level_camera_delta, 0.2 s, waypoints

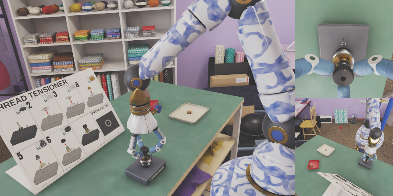R -40 485 640, 1 100 0, 42 0 -91, 30, tips 0 -23 133, 20 11 133, -20 11 132. Base. Camera 565, -3 42 91, 100 7 0

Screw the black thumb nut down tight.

R500500500500506499492t500506500i496498500m504498500
